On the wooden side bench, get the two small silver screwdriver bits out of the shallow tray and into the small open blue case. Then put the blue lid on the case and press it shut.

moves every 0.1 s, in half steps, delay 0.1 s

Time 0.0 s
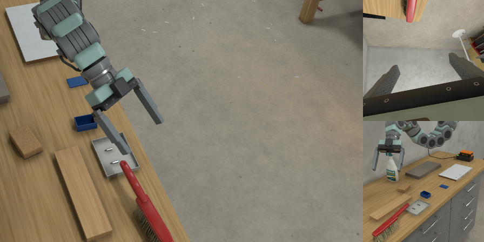C548 R505743448560566455559501580110e447728523

hold
B500505500
B500518500
B500534500
B500545500
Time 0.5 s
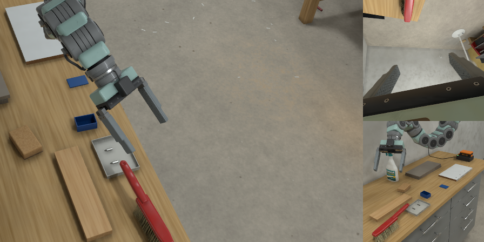C548 R509743450561566455559501581110e449728524

B500547500
B500542500
B500529500
B500512500
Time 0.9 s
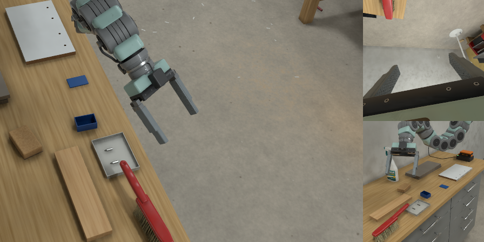C548 R527744458561566455559501580110e467728532

hold
hold
hold
hold
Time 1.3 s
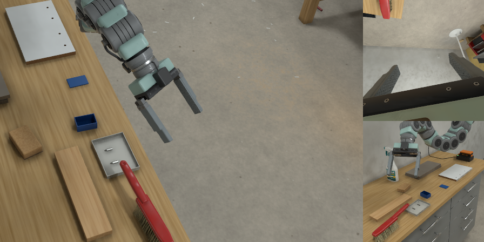C548 R528744459560566455559501580110e470728534

hold
R500512497496500504500
R497526494491500508460
R492550491484502518460
R486568488478504526460
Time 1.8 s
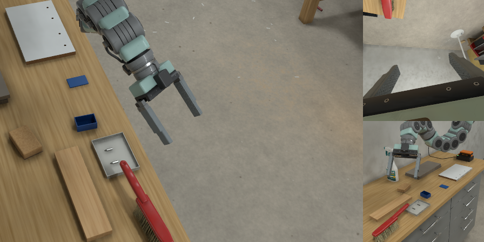C548 R528746458559566453559505580110e470730535

R483584494472502537500
R474592502472502546460
R469588510477500552460e499530545
R465578519483498555460
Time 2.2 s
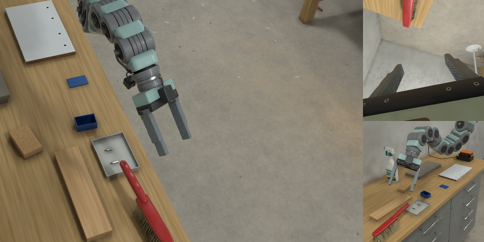C548 R524762457541569441555533577088e471738544

R458566528491496558460
R458556537500494558460
R454548541505494558463
R452542545511494558500
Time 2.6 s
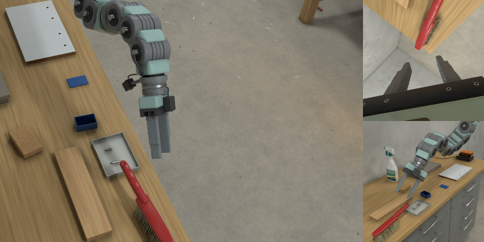C548 R516777462514576436534557575052e472740549

R449536551515494557500e521482496
R450528552520492556500
R449524557521492554500
R452522557521492554500
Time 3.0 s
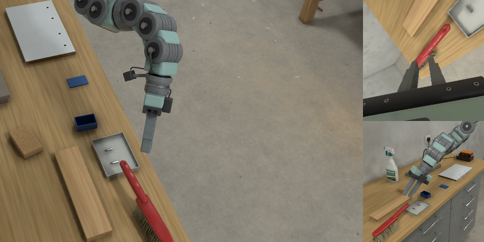C548 R505784472486581443506559581024e476738550

R459520553520494547500
R469516543519496537500
R472518540517496533500e513476490
R468526544517494536500e509460483
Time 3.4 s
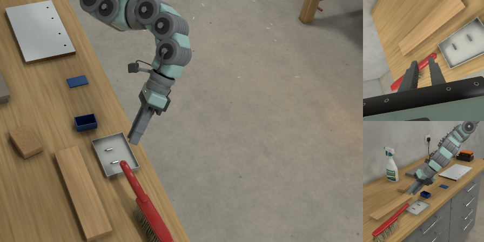C548 R497789482463579451484546587024e481737551

R459538553521494543500e524466491
R466550557524494543500e547496506
R471566557526494545500e563532523
R474578554524494540500e570556533
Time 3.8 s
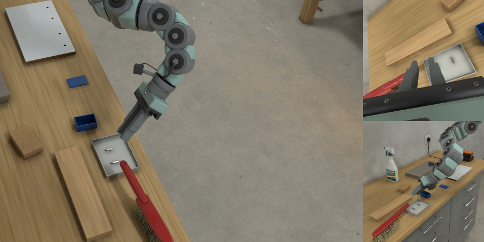C548 R489796492444572459468527591024e485732549

R482574548522494535500e570558539
R488560536516494526500e563546537
R494542528511496517500e547528530
R495524518507498510500
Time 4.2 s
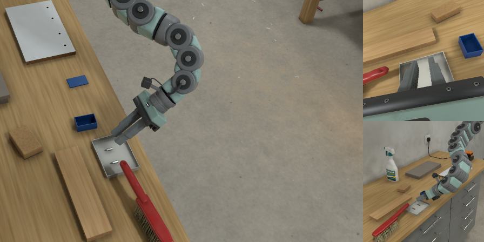C548 R485811501428561466461505592024e499742556

hold
hold
hold
hold
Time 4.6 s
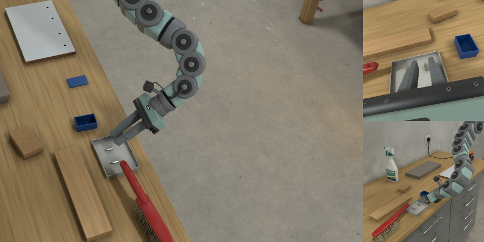C548 R484813503426558467460500592024e503744559

hold
hold
R500502503
hold
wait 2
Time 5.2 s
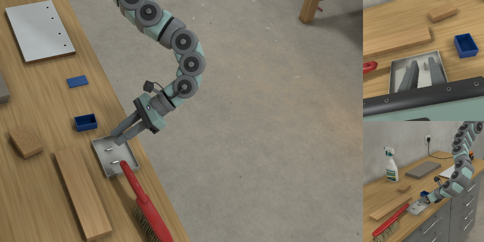C548 R484814503426559467460500592024e503745559

R493510496500498500500
R486520494
R479530492500498500500
R480534491
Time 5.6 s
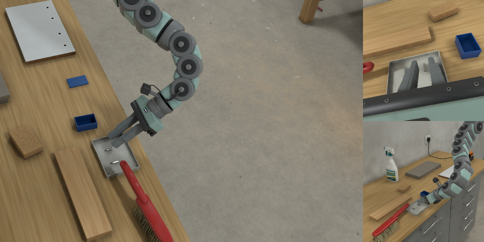C548 R482817502426559467459500591024e502746559

R485530492500498500500
R492520494
R496510498
R497504497
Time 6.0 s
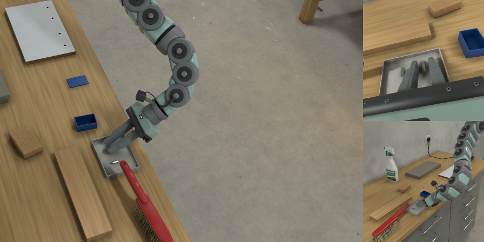C548 R479822501426558467459500591024e505749561

hold
R501500499500500500476
R500500500
hold
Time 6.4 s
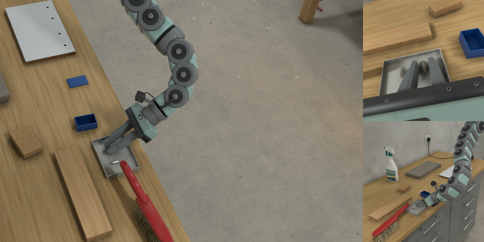C548 R479822501426558466459500591024e505749561

hold
hold
hold
hold
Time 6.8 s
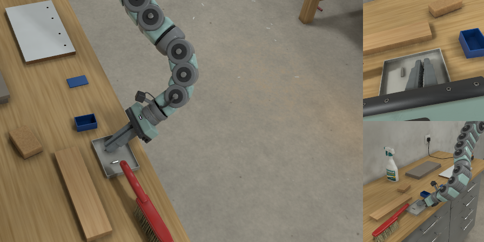C548 R479822501426558466459500591006e505749561

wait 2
Re487508498
hold
R497502500500500500500e486514500
Re487516501
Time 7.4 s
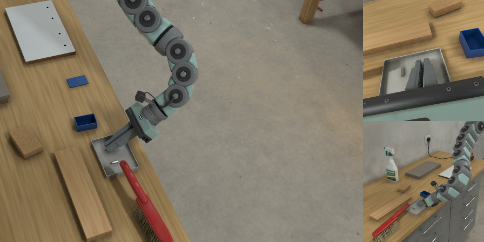C548 R479822501426558466458500591006e503750561

hold
Re493516504
hold
Re497516508
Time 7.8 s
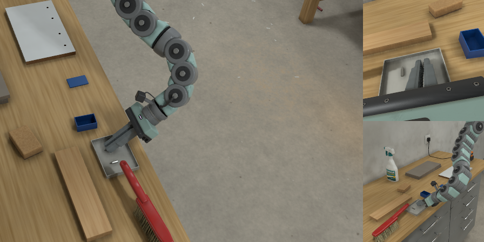C548 R479822501426558466458500591006e501753561

hold
Re500516511
hold
Re501516513
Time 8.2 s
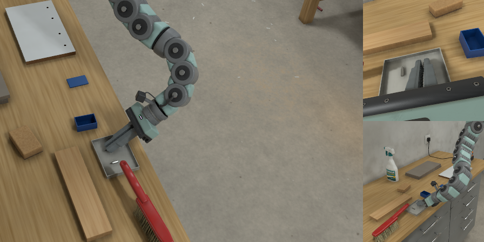C548 R479822501426558466458500591006e501756563

hold
Re505514514
hold
Re510510513
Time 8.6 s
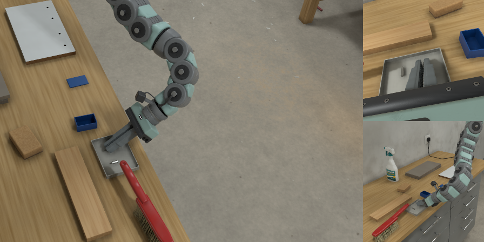C548 R479822501426558466458500591006e502758565

hold
Re512506513
hold
Re514504512
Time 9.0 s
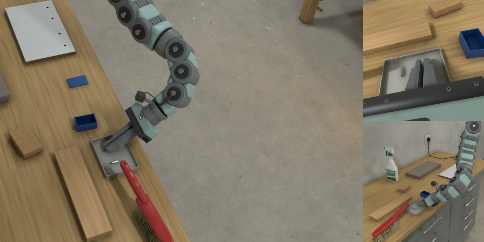C548 R479822501426558466458500591006e504760568

hold
Re514500512
hold
Re514496509
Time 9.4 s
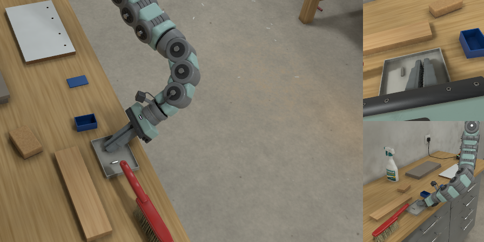C548 R479822501426558466458500591006e507760570

hold
Re514494509
hold
Re513490505
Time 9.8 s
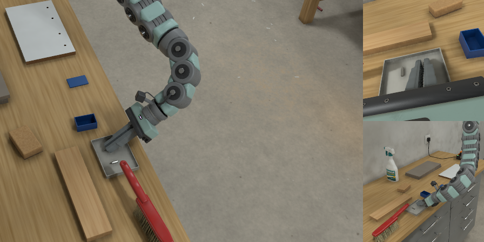C548 R479822501426558466458500591006e509760571

hold
Re511488503
R500494503
R501478501
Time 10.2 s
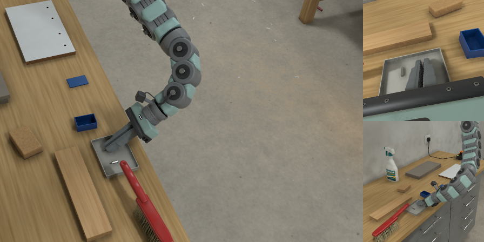C548 R479822501426558466458500591006e511758572

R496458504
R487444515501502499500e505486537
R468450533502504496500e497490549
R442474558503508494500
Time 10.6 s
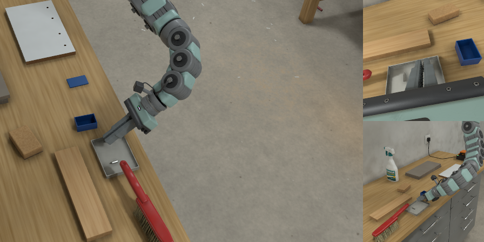C548 R478813503428561467459500591006e512756576

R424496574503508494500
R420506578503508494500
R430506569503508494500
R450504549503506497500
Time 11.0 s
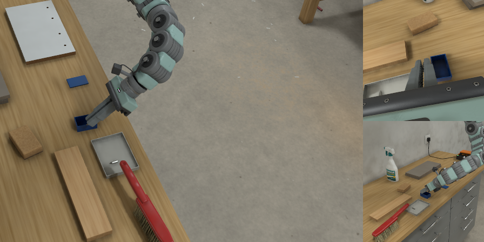C548 R462812518430566472464501593006e506757591

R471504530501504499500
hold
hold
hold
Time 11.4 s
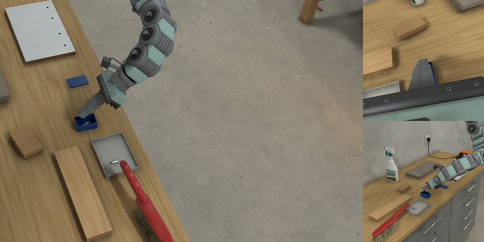C548 R457813523430567474466500594000e502758597

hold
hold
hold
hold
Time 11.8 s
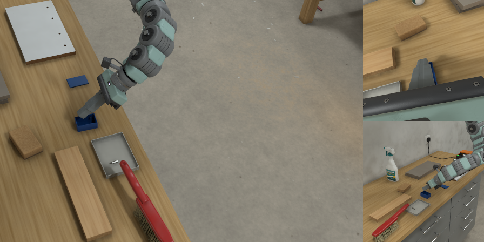C548 R457813523430567474466500594000e502758597

R511500506
R525500512
R535502517
R536506515
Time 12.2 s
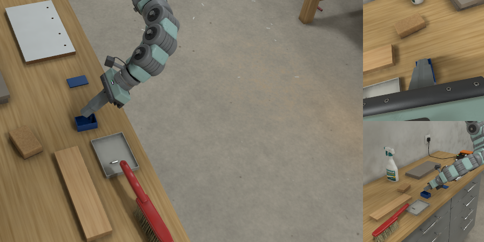C548 R460813525430567474466500594000e503758598

R528512512
R517516509
R506516503
R500512500
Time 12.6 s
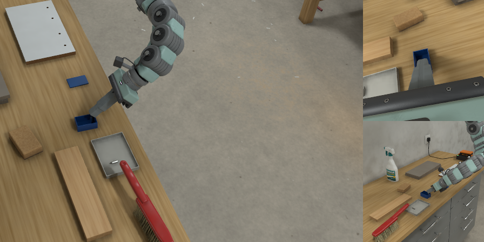C548 R465815527430567474466500594000e505758599

R497508497
R496506498
R492504497
R487502495
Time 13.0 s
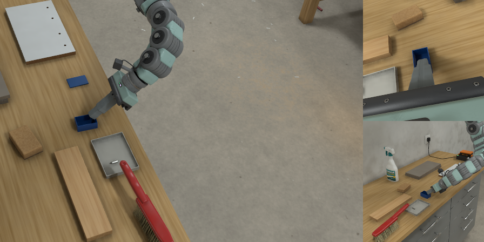C548 R465817527430567474466500594000e505758599

R483500494
R483500494
hold
hold
